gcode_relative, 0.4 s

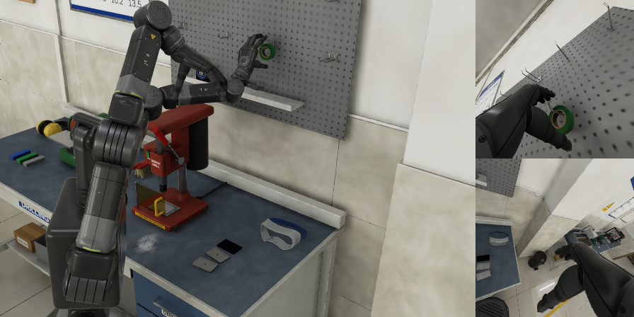R 299 52 706, 0 0 -100, 100 0 0, 96, tips 15 -12 123, 21 106 124, 4 106 125, -13 107 122, -28 104 102. L 576 689 642, 67 74 -4, 9 -13 -99, 95, tips 15 8 124, 21 -102 125, 4 -102 126, -12 -102 122, -28 -99 105. Camera 242 -1190 1152, 11 89 -45, 99 -12 2

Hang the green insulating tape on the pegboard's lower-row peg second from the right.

T1 G91 G1 X-0.8 Y-0.3 Z0.1
T2 G91 G1 X-50.0 Y-49.8 Z5.1 A0.0 B0.0 C0.0 S95.6
